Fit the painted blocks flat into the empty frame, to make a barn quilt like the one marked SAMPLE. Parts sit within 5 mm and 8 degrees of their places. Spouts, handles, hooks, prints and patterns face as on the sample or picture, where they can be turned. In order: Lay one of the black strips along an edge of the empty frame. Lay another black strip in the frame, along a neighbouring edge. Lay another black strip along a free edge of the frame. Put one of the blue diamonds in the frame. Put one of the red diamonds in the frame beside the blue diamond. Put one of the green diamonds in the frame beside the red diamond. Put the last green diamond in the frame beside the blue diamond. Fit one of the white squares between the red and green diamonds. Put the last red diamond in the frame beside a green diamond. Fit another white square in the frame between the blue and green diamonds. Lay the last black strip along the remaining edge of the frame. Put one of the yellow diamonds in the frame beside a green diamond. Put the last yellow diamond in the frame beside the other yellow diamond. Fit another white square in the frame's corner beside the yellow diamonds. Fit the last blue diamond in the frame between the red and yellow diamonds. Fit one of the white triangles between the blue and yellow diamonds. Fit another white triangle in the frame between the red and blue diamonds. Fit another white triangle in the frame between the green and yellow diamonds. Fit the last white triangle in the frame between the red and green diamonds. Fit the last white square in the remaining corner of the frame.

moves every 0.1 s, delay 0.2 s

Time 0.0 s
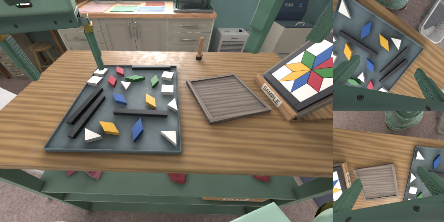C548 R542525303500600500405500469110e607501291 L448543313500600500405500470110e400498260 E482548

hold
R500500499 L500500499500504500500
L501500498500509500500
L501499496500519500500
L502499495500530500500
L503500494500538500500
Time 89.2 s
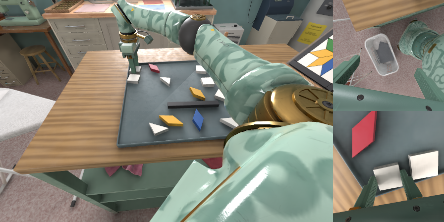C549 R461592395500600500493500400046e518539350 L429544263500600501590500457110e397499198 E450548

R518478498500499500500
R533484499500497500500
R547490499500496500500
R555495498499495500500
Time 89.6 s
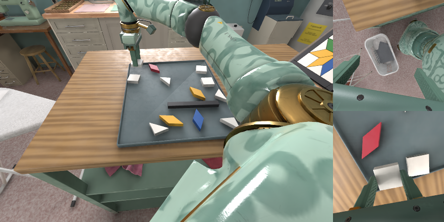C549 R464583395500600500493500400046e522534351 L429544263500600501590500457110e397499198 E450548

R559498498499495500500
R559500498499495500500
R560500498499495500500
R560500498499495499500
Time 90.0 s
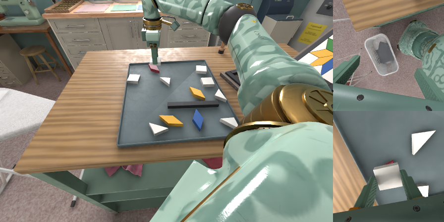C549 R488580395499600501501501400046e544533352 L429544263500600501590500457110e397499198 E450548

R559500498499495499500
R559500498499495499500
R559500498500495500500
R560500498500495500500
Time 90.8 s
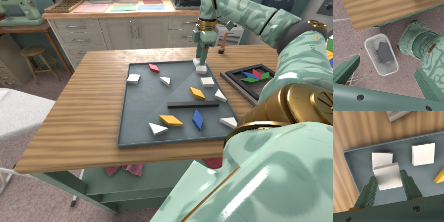C549 R537581394499600500515500401046e581539340 L429544263500600501590500457110e397499198 E450548

R559499498500495500500e523509480
R559500498500495500500e520508481
R559500498500495499500e517504482
R559500499500495499500e516494483 Le500499499
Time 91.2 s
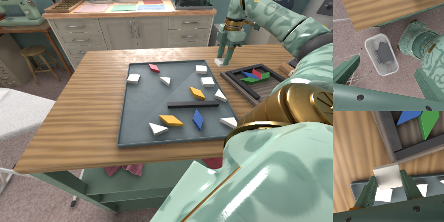C549 R558580393499600500522500403046e593542331 L429543263500600501590500457110e397498198 E450548

R559501498500495499500
R558503498500495499500
R556505499500496500500
R548508499500496500500
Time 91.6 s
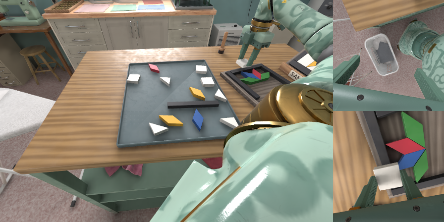C549 R586581393500600500530500405046e599542324 L429544263500600501590500457110e397498198 E450548

R538509499
R523507499501498499500
R512505499
R504502500
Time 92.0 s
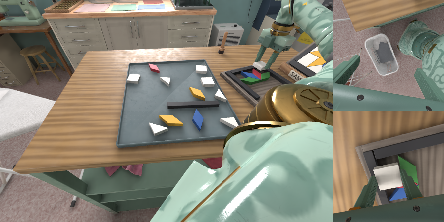C549 R604584392499600500535500406046e602541321 L429543263500600501590500457110e397498198 E450548

hold
hold
hold
R500500499
hold
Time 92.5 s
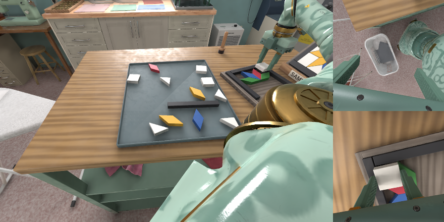C549 R606585393500600500536500407046e602541321 L429544263500600501590500457110e397498198 E450548

hold
R499502500
R499503500
R499503499
R499503499
R499504499
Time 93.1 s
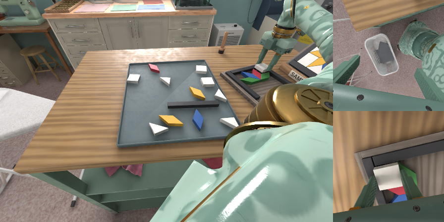C549 R605586393500600500536500407046e602541320 L429544263500600501590500457110e397498198 E450548

R500505500
R500505500
R500503500e499506502
R500502499e500504501
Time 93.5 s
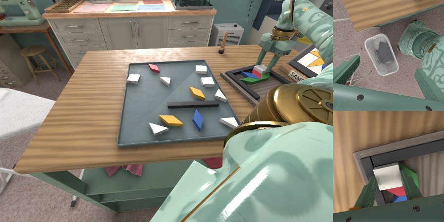C549 R605588392500600500536500407046e602542320 L429544263500600501590500457110e397498198 E450548

Re500503501
hold
hold
hold
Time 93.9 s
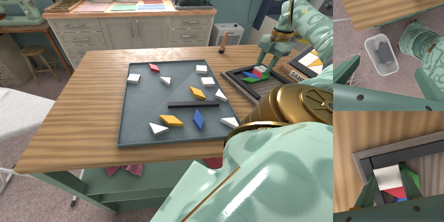C549 R605589392500600500535500407046e602543320 L429543263500600501590500457110e397498198 E450548

hold
R500500500500500500510
R500500500500500500506
hold
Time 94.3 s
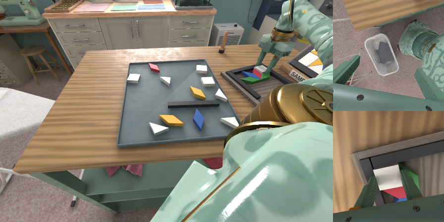C549 R605589392500600500536500407046e602543320 L429543262500600501590500457110e397498198 E450548

hold
R500496499
R500489499
R496484500500498500500
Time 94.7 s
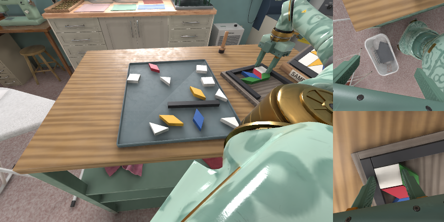C549 R605589392500600500536500407052e602543320 L429543262500600501590500457110e397498198 E450548

R489484501500496500500
R477487501500492500495
R464491502500487500500
R453495502499483500500
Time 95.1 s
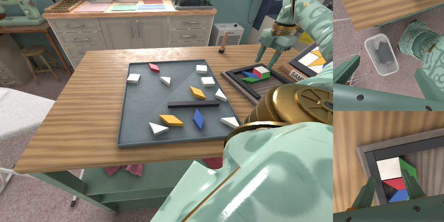C549 R603584392500600500538500408052e602541321 L429543262500600501590500457110e397498198 E450548

R448498503499482500500
R446499503500481500500
R446500503500481501500
R446499502500481501500
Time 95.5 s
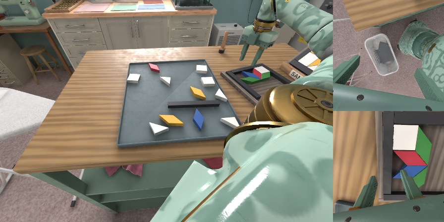C549 R583581393501600500560499420047e600540323 L429543262500600501590500457110e397498198 E450548

R446499502500481501500
R446499503500480501500
R446500503500481500500
R446500503500481500500
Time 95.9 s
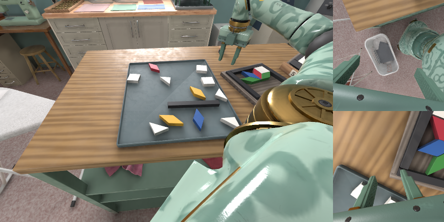C549 R560581394500600500580500440047e594539330 L429543262500600501590500457110e397498198 E450548

R446499502500481500500
R446499503500481501500e470499521
R446499503500481501500e469496521
R446499503500481501500
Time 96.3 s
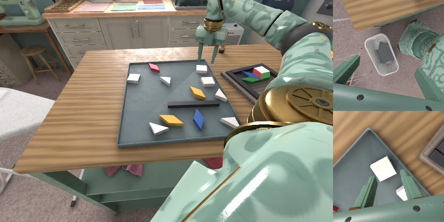C549 R538581395501600500593499464047e584540339 L429543262500600501590500457110e397498198 E450548

R447499503500481500500
R446500502500481500500
R446500502500481500500
R447501502501481500500
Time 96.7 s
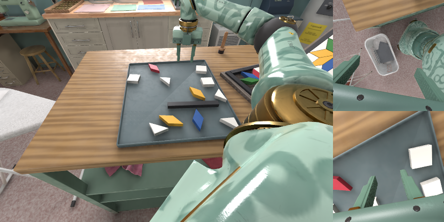C549 R515582397500600499600500491047e569539347 L429544263500600501590500457110e397498198 E450548

R447503503501481501500
R452505503500483501500
R461506502500486500500
R473505501501490500500
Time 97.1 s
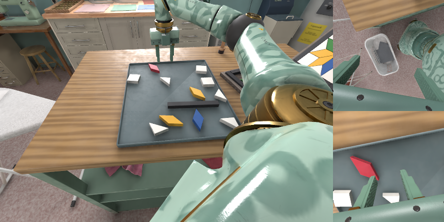C549 R493583398500600500598500518047e551538352 L429544263500600501590500457110e397498198 E450548

R485504501501494501500
R494502500
R498500500500499500500
hold
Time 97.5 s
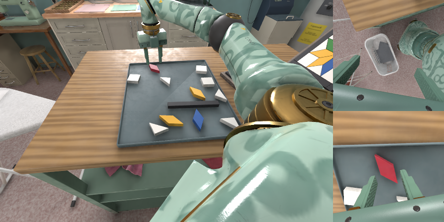C549 R483585398500600500595500531047e539538353 L429544263500600501590500457110e397498198 E450548

hold
hold
R501503500
R501507500
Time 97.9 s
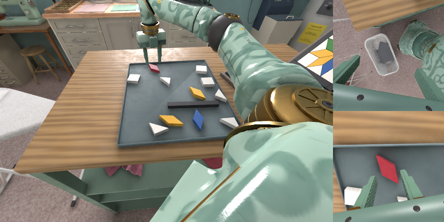C549 R482585398500600500595500531047e538538353 L429544263500600501590500457110e397498198 E450548

R500510499
R500511499
R500511499500499501500
R500510500
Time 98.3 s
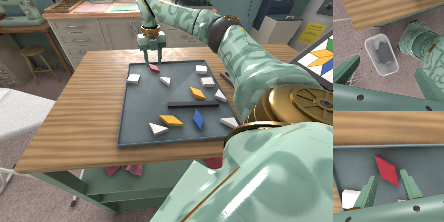C549 R482589398500600500595500531047e538540353 L429544263500600501590500457110e397498198 E450548

R501508500500500500500
R501505500
hold
hold
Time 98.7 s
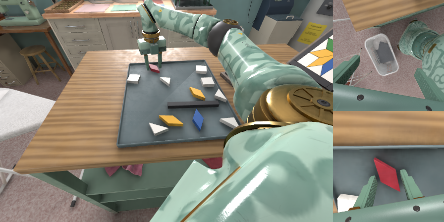C549 R482592398500600500595500532047e539542353 L429544263500600501590500457110e397498198 E450548

R500500499500500500460
R500500499500500500460
R500500500500500500468
hold
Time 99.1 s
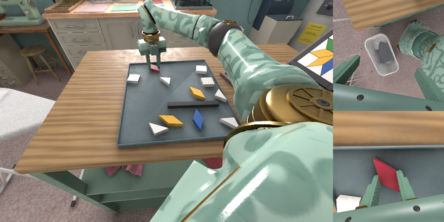C549 R482593398500600500595500532032e539542353 L429544263500600501590500457110e397498198 E450548

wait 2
R500489499
R502478499
R508474498500499500500
R517477496500497500500
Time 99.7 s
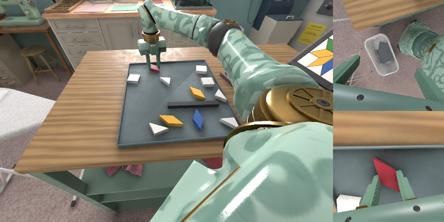C549 R482592398500600500595500532032e539542353 L429544263500600501590500457110e397498198 E450548

R531483493500494500500
R544489491500492500500
R552495489499490500500
R555498488499489500500
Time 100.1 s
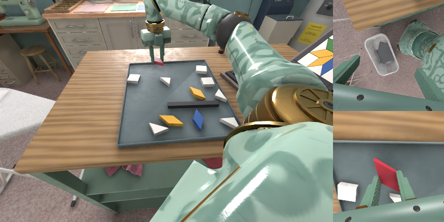C549 R489583397500600500593500536032e546537353 L429544263500600501590500457110e397498198 E450548

R556500487499489500500
R557500487499490500500
R557500487499490500500
R557500488499489500500
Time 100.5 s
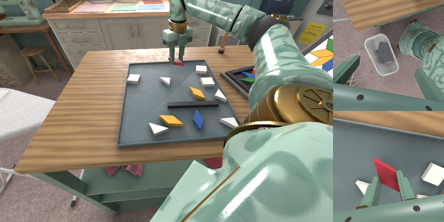C549 R511581393500600501587500549032e567538347 L429544263500600501590500457110e397498198 E450548

R557500488499489499500
R556500488499490499500
R556499488500490500500e535507471
R556499488500490500500e531507470
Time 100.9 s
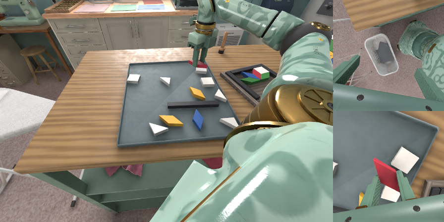C549 R534581388500600500579500562032e585540338 L429544263500600501590500457110e397498198 E450548

R556500488499489500500e528504469
R556500487499489499500e524501471
R556499488500490499500e523499469
R556499488500490500500e520498470
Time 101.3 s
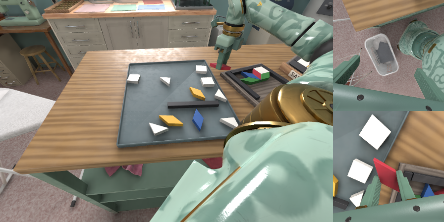C549 R557581383499600500569500573032e599542325 L429543263500600501590500457110e397498198 E450548

R557500488500490500500e518496470
R556501488500489500500e515496472
R555503488500489499500e512496476
R553507488500490499500e510497478
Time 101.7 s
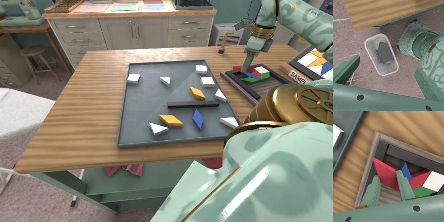C549 R581581379499600500557500582032e607541312 L429543263500600501590500457110e397498198 E450548

R546508490500492500500e507498484
R536509492500493500500
R522507495
R511505497500498499500
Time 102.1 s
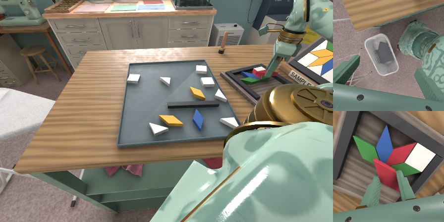C549 R602584374499600500545500589032e612540303 L429543263500600501590500457110e397498198 E450548

R504502499
hold
hold
R500500500
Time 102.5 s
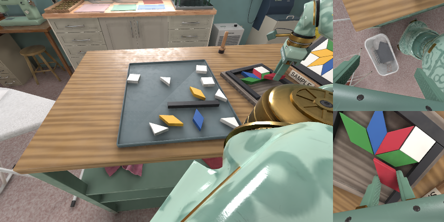C549 R609586373500600500541500591032e613540301 L429543263500600501590500457110e397498198 E450548

hold
R500501499
R500503498500499500500
R501504498
R501503498
R500503499
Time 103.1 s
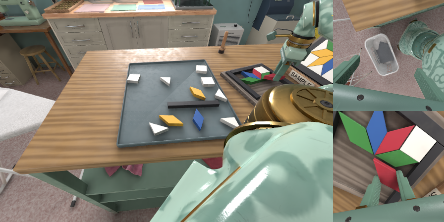C549 R609587373500600500540500591032e613540300 L429543263500600501590500457110e397498198 E450548

R500504499
R500505499
R500505499
R500505500
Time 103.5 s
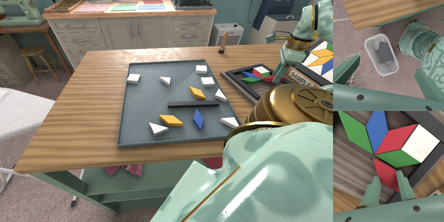C549 R609588372500600500540500592032e613541300 L429543263500600501590500457110e397498198 E450548

R500504500
R500503501
R500502502500501500500
R500502501
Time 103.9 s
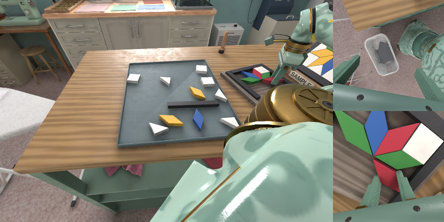C549 R609590372500600500540500592032e613542300 L429543263500600501590500457110e397498198 E450548

R500502500
hold
hold
R500500500
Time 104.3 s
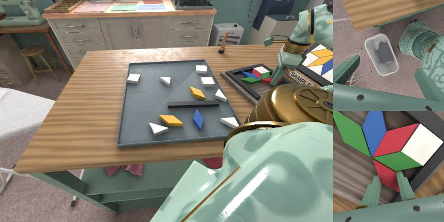C549 R609591373500600500541499591032e613543300 L429543263500600501590500457110e397498198 E450548

hold
hold
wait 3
R500500499500500500510
R500500499500500500505
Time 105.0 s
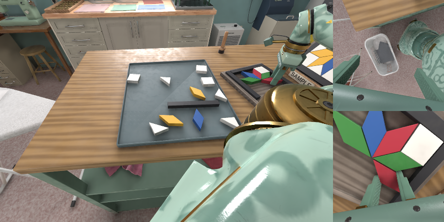C549 R609591373500600500541500591032e613542300 L429543263500600501590500457110e397498198 E450548

hold
hold
R500495500
R500486500
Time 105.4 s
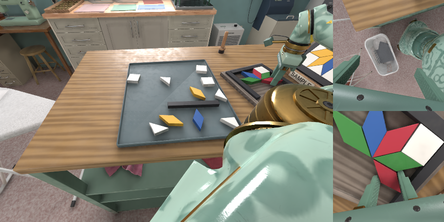C549 R609591373500600500541500591037e613542300 L429543263500600501590500457110e397498198 E450548

R497480500
R490479500500499500500
R478483501500498501525
R464489502500497500500e497499508
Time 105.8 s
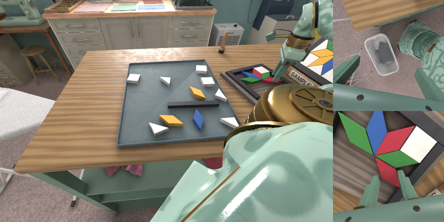C549 R608586373500600500541500591037e613540301 L429543263500600501590500457110e397498198 E450548

R453494502500497500500e496503511
R448497502500497500500e494505515
R446498502500497501500e492504519
R445499502500497501500e490504522
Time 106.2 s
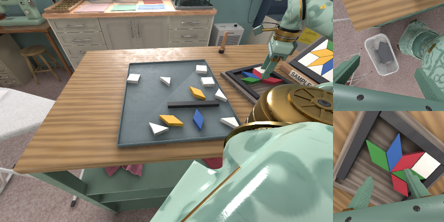C549 R592582373500600500537500593062e612538303 L429543263500600501590500457110e397498198 E450548

R445500502500496500500e488503524
R445500502500496500500e485504527
R445500502500496501500
R445499502500496501500
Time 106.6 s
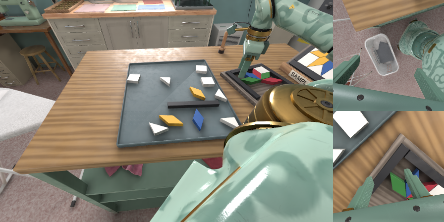C549 R570582374501600500532500595062e608540312 L429543263500600501590500457110e397498198 E450548

R445499502500497501500
R445500502500497501500
R445500502500496500500
R445500502500496500500
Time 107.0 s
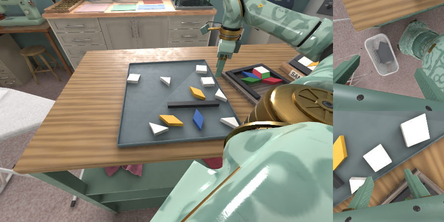C549 R547581375500600500528500596062e600540324 L429543262500600501590500457110e397498198 E450548

R445499502500496501500
R446499502500497501500
R446499502500497501500
R445499502501496500500e459496524
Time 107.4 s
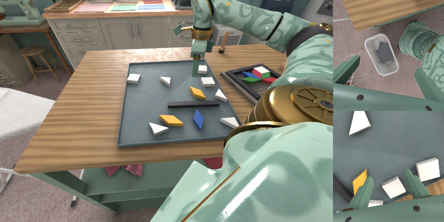C549 R524581376500600499522501597062e586540337 L429543262500600501590500457110e397498198 E450548

R445500502501496500500
R446499502501496501500
R446500502500497501500
R446500502500497501500
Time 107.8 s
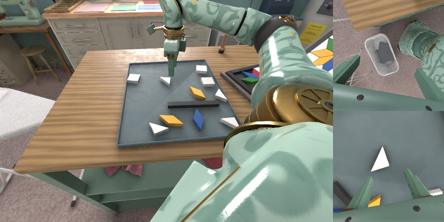C549 R501582376500600500517500598062e569538347 L429543263500600501590500457110e397498198 E450548

R446501502501496500500
R446503502501496500500
R451505502501497501500
R459506501500497501500
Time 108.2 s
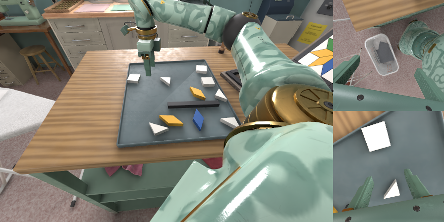C549 R478582377500600500512500599062e548538352 L429543263500600501590500457110e397498198 E450548

R471506501
R484505501
R494503501
hold
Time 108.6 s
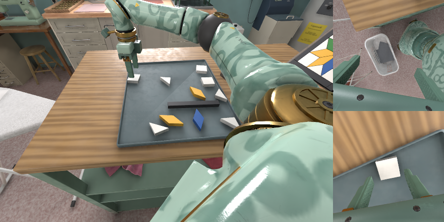C549 R463585377500600499509501600062e531538353 L429543263500600501590500457110e398498198 E450548

R500500500
hold
hold
R501502500
R501505499
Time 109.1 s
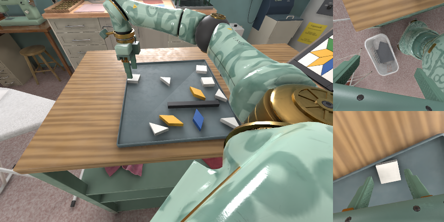C549 R461585378499600499509501600062e529539352 L429543263500600501590500457110e397498198 E450548

R501508499
R501509499
R501509500
R500508500
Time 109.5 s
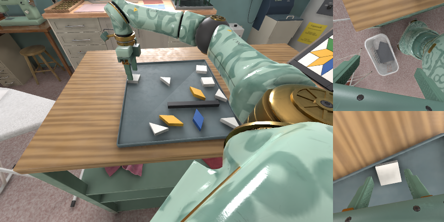C549 R462588378499600499509501600062e530540352 L429543263500600501590500457110e397498198 E450548

R500506500
R500504499
R501502499
hold
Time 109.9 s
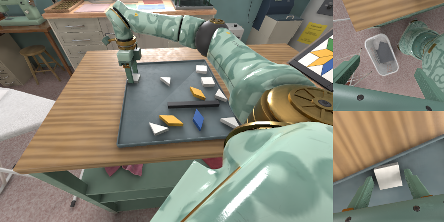C549 R462591378499600499509501600062e530541352 L429543263500600501590500457110e397498198 E450548

hold
R500499500501499500482
hold
R500499500500500500500
